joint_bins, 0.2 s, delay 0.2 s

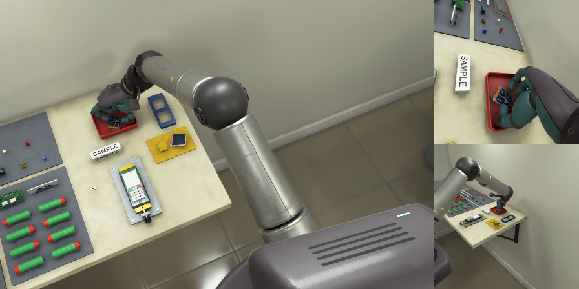R joints 1 57 -1 66 -132 -47 102, 690 103 8, -11 10 -99, 66 75 0, 22, tips 17 21 107, 17 71 108, 7 45 62, -10 43 56, -22 42 51. Torso joints 647. Base. Camera -17 304 1089, 39 -31 -87, -58 -81 3

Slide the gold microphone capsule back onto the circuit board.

128 109 134 154 126 132 117 8 128 128 128 128 132 128 128 128 128 128 128 128 128 128 128 128 128 128 128
